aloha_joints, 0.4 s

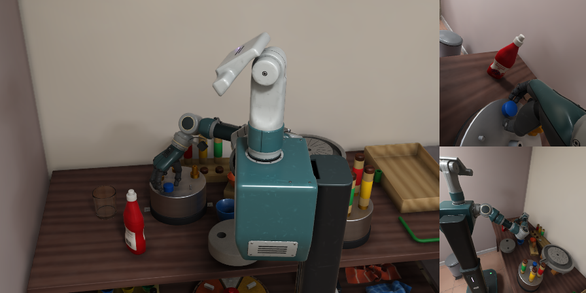R joints -35 52 42 92 91 -72 -61, 323 -518 955, -1 0 -100, 84 55 -1, 42, tips 15 18 124, 24 75 125, 6 75 125, -10 40 66, -21 39 59. Torso joints 827. Base. Camera 127 1001 2010, 1 -86 -51, -100 -2 1
[-0.614, 0.909, 0.737, 1.598, 1.593, -1.252, -1.064, 0.44, 0.015, 0.018, 0.124, 0.024, 0.075, 0.125, 0.006, 0.075, 0.125, -0.010, 0.040, 0.066, -0.021, 0.039, 0.059, 0.827, 0.000, 0.000, 0.000]

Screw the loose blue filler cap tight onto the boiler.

[-0.438, 1.078, 0.515, 1.371, 1.776, -1.527, -1.617, 0.32, 0.015, 0.024, 0.124, 0.024, 0.069, 0.125, 0.006, 0.068, 0.125, -0.010, 0.040, 0.065, -0.022, 0.039, 0.059, 0.827, 0.000, 0.000, 0.000]
